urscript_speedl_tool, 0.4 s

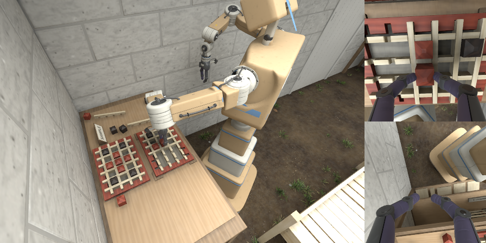R 157 737 1100, 0 100 0, 28 0 -96, 20, tips 0 -19 146, 0 18 147. L -99 842 645, 1 100 1, -47 0 88, 28, tips 0 22 145, 0 -23 146. Base. Camera 1718, 1 73 69, 100 -1 0

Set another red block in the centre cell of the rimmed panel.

speedl(in_tool([0.000, 0.000, 0.000, 0.00, 0.00, 0.00]), a=5) # right
rq_move(213) # right
set_thumb([0.000, 0.000, 0.000]) # right
set_index([0.000, 0.000, 0.000]) # right
speedl(in_tool([0.001, -0.001, 0.023, 0.00, 0.00, 0.00]), a=5) # left
rq_move(227) # left
set_thumb([0.000, 0.000, 0.000]) # left
set_index([0.000, 0.000, 0.000]) # left
set_base([0.000, 0.000, 0.000])
